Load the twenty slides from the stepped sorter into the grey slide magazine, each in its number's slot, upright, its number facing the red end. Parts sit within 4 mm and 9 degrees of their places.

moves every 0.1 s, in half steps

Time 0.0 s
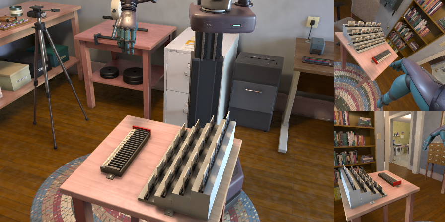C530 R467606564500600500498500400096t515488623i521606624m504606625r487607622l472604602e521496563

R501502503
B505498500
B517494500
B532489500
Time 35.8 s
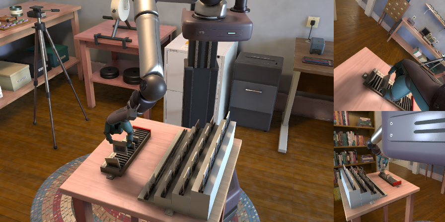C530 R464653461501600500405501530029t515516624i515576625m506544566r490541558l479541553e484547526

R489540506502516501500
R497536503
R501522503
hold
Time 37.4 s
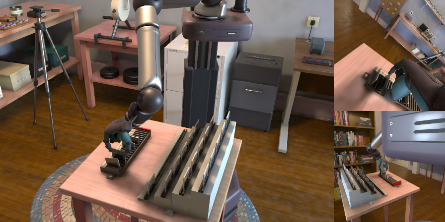C530 R463661462500600501406500535029t516516624i514576625m506545563r490543556l478542551e486555524

R501516503
R501516503t499511499
R502516501
R502514501
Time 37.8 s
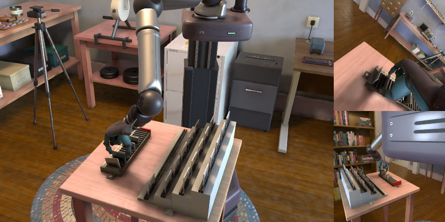C530 R463664462500600501406500535029t515516624i514576625m506545563r490543556l478542551e486557523

hold
hold
hold
Rt501510499i502491499
R501498503t500504500i500497500
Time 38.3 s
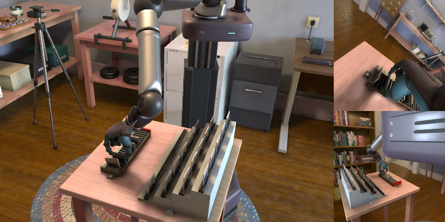C530 R463665462500600500406500535029t515516624i515576625m506545563r490543556l478542551e486558523

R501490503t500499500i500501500
R502478501498498499500t500497500i499503500
R508464492498488499500t500496500i500503500
R516454483500476500500
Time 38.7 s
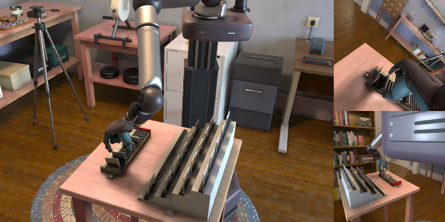C530 R464660461501600500405501531034t514513625i514579625m506545563r490543556l478542551e486555524

R530456469500454500500t500499500i500502500m500499503r500499502l500499501
R542462457499436502500m500499507r500497503l501497503e497452507
R553476447500420500500m500498507r500498506l500499504
R561490439500408500500i501500500m500500506r500499504l500499503
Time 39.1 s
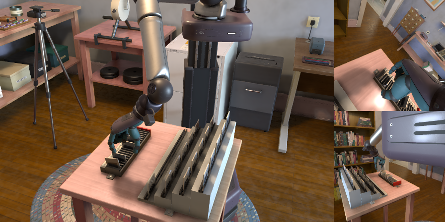C530 R471654453500600500400500493035t514512624i514580625m506543570r490540560l478540554e485548525

R565498434500402500500m500500505l500501504
R566500432498400499500r500501504l501499504
R564500436498404499500t501501500l501499504
R561500439498408499500m500500501r500500502
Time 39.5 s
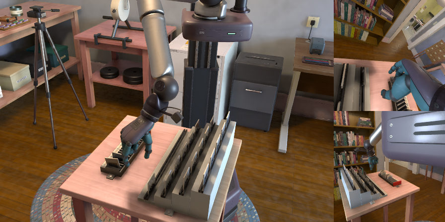C530 R482654441500600501421500439034t515513624i515580626m506543574r490541565l479539559e486544525

R554500445498416499500r500500502e497502501
R547500450498426499500r500499501e497506501
R539500460498440499500
R530500469498454499500
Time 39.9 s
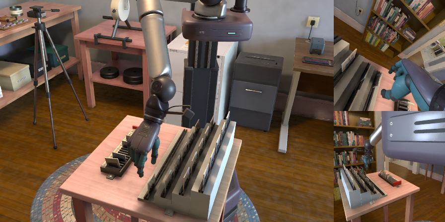C530 R490654433500600501454501411034t515513624i515580626m506543574r490540566l479539560e486545524

R522504479498468499500
R514508488498480499500
R507510494498490499500
R503510499
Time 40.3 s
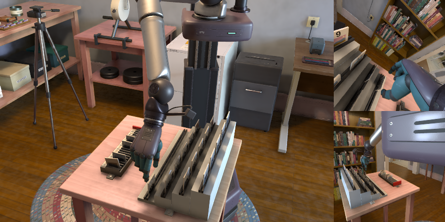C530 R492655430500600500465500406034t515513624i515580626m506543574r490540566l479539560e486547524

hold
hold
hold
R501510503
R501522503
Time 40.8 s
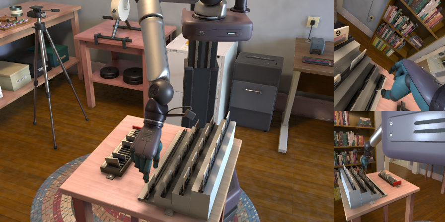C530 R492656430500600500465500406034t515513624i515580626m506543574r490540566l479539560e486547523

R503534503
R501538503
R501532503
R501524503t500505500i500495500
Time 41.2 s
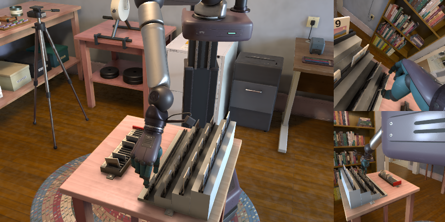C530 R492662430501600500465500406034t515513624i515580626m506543574r490540566l479539560e487552522

hold
Rt500505500i500495500
Rt500502500i500498500
R501498503t500506499i500494499m500500498r500500498l500500498
R499488506500502500500m500500497r500500497
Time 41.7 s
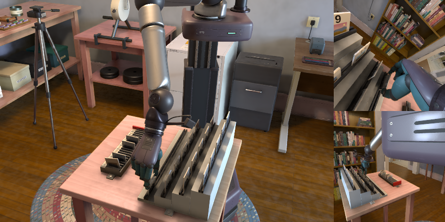C530 R492663430500600500465500406029t515516625i515577626m506543574r490540565l479539559e487553522

R497474516500508500500t500507499i501493499m500500497r500500497l501500497
R490456544500528500500i501493499m500500497r500500497e475454528
R484442578500548500500m500500497r500500497l501501497e466440540
R478442612500572500500m500500497e461434551
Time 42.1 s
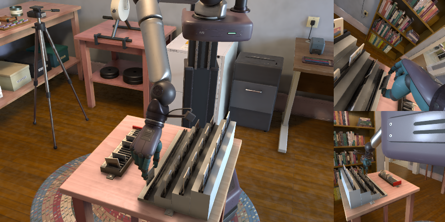C530 R491657437501600500453500412029t515516624i515576625m506543569r490540561l479539556e484547526

R474450639500588500500e465438551
R469468659500600500500m500500497r500501498l500501498
R466486666502606501500
R466496668502606501500e475482537
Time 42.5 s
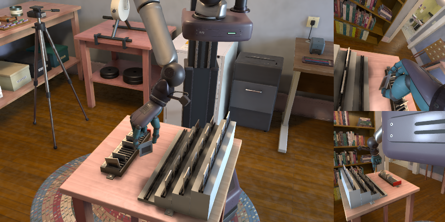C530 R486650462501600499413500450029t515516624i515576625m506543566r490541559l479541553e478538534

R468502662502602501500m500501499r499501499
R471502651502594501500
R473504634504584500500
R479506611504570500500e477506534
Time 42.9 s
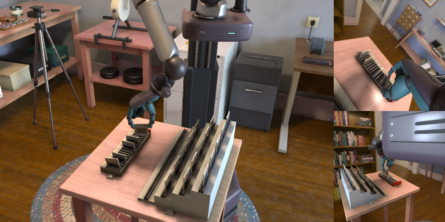C530 R480650487500600498400500505029t515516624i515576625m506544565r490541558l479541553e474536541

R484512589503556499500e482510527
R491526561502540501500e483520519
R494538539502526501500e492526503
R498542521
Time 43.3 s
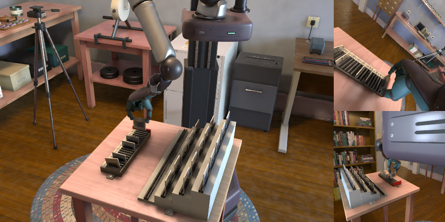C530 R478653499500600499405500532029t515516624i515576625m506544565r490541558l479541553e471540544

R500538511
R500524504
hold
hold
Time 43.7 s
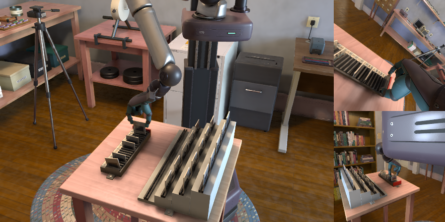C530 R477658501500600500406500534029t515516624i515576625m506544565r490541558l479541553e471543543

hold
R502502501t501509499i501492499
Rt501511499i501490499m500500499r500501499l500500499
R503506499t501512499i501489499l500501499
R500510500m500501498r500501498
R502512501l500501499
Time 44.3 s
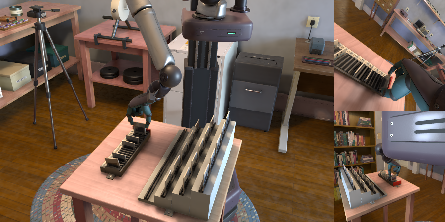C530 R478659500500600500406500534029t515517625i515576626m506545563r490542557l478542552e471544543

R502514501i501488498r500501499
R502514501
R501516503
R501516503
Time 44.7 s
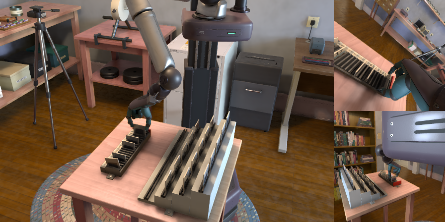C530 R478662500500600500406500534029t515517625i515576626m506545563r490543556l478542551e471546542

R501516503
R501514503
R501514503
R501516503
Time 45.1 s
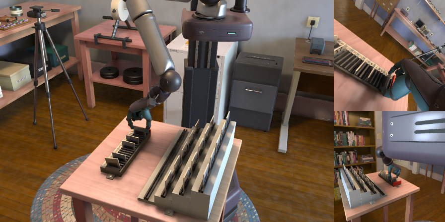C530 R478664500500600500406500534029t515517625i515576626m506545563r490543556l478542551e471547541

R502514501
hold
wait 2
R501502503t500506499i500494499
R501500503t500499500i500499500
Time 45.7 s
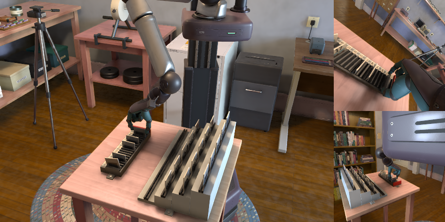C530 R478665500500600500406500534029t515517625i515576625m506545563r490543556l478542551e472549541

R501490503t500498500i500502500
R504478502500498500500t500496500i500504500
R517458501500486500500e497460512
R537442500500472500500m500500501r500500501l500500501e502444510
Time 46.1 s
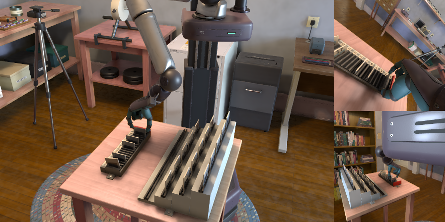C530 R478662500500600500405500532035t515513625i515580625m506545563r490543556l478542551e471546542

R561430500500450500500m500499505r500500503e507430509
R581430498500434500500t500501500m500500506r500498506l501497503
R599444497500418500500t500501500m500500506r500499504l501496504
R613460496500408500500m500500505r500497504l501498505e526444485
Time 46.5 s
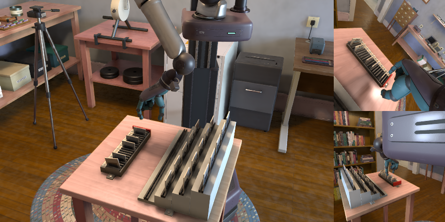C530 R491650500500600500400500497035t515513625i515580625m506545569r490542561l478539554e474534542

R618478498500402500500m500499504r500498504l500500504e526464480
R618490498500402500500m500499504e522476479
R614498498498406499500l500500502
R608502496498410499500r500501501
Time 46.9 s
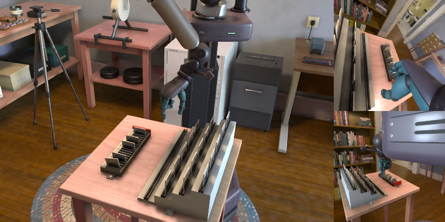C530 R511647499499600500418500442034t515513625i515580625m506544574r490540565l478539558e478530538

R598502498499420497500r500501501e522486479
R585502499501430498500e518490484
R569502501500442500500e511492489
R555502499500454500500
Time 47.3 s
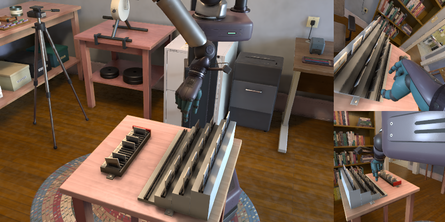C530 R526647498500600500451500413034t515513625i515580625m506544574r490540566l478539559e482529534

R539506501500468500500
R524508499498480499500
R510510502
R504510502
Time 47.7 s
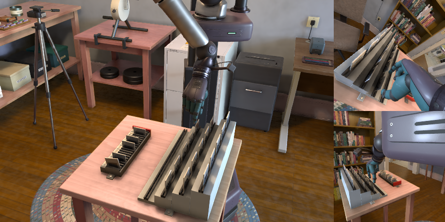C530 R532648498500600500465500406034t515513625i515580625m506544574r490540566l478539559e483529532

hold
hold
hold
R499512502
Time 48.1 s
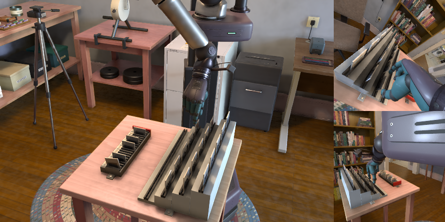C530 R532649498500600499465499406034t515513625i515580625m506544574r490540566l478539559e483530532

R499522502
R499534502
R502538501
R501534503
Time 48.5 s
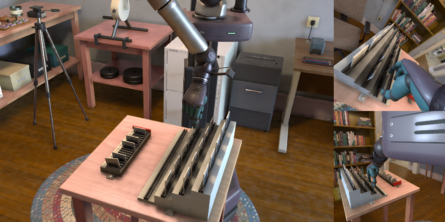C530 R531654498500600499465499406034t515513625i515580625m506544574r490540566l478539559e482535530

R501526503t500505500i500495500
Re495510502
Rt500505500i500495500
Rt500501500i500498500
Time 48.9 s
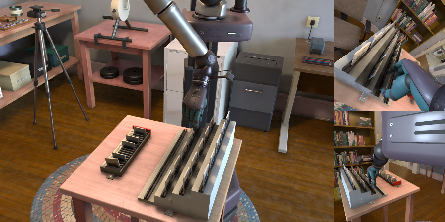C530 R531656498500600499465499406030t515516625i515578626m506544574r490540566l478539559e482538530

R501500503t500505499i501493499m500500498r500500498l501500499
R499494502t500506499m500500497r500500497l501500497
R496484500500504500500t500507499i501493499m500500497
R480476496500516500500m500500497r500500497l501500497
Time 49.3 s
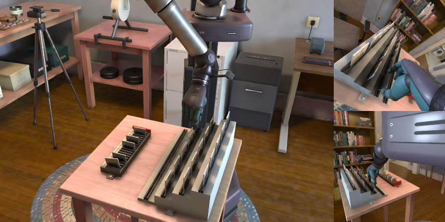C530 R531654498500600499464499407029t515516624i515576625m506544571r490540563l479539557e482537530

R461470490500530500500m500500497r500500497
R432476482500550500500m500500497l500501498e490466524
R408484476500568500500t501507499m500500497r500501497l500501498e485476526
R386494471500584500500e483488525
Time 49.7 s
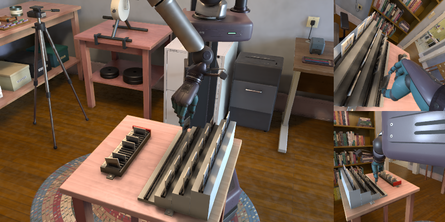C530 R519650494500600499437500422029t515516624i515576625m506544567r490541560l479540554e480532534

R375498466500592500500m500500497l500501499e484496522
R367500465500598500500e486502518
R369500466500598500500e485508515
R373500468502596501500e487516510
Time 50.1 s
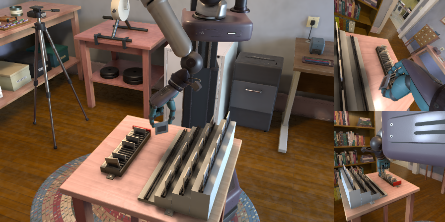C530 R496650488500600499405500470029t515516624i515577625m506544565r490541559l479541553e477533537

R381500469502590501500
R394502472500580500500
R408502476500570500500
R425506483500556500500
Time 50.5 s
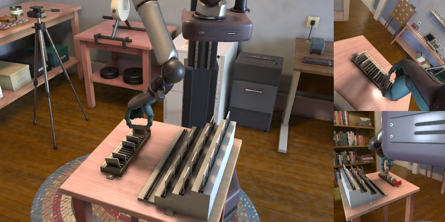C530 R477650483500600500401501517029t515516624i515577625m506544565r490541559l479541553e476538537

R443514487500544500500
R462526492499530502500
R476538494499518502500
R490538498
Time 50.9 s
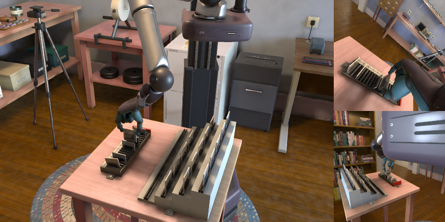C530 R471655481500600500406500534029t515516624i515577625m506544565r490541559l479541553e476543536

R496534500
R499520502
hold
hold
